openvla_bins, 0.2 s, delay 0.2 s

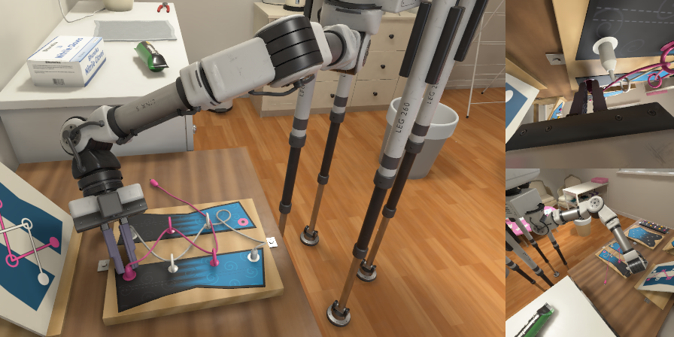R -206 156 565, 34 93 -11, 85 -25 46, 11. Base. Camera 505, 6 -81 -58

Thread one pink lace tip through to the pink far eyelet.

128 128 128 128 128 128 55 128 128 128
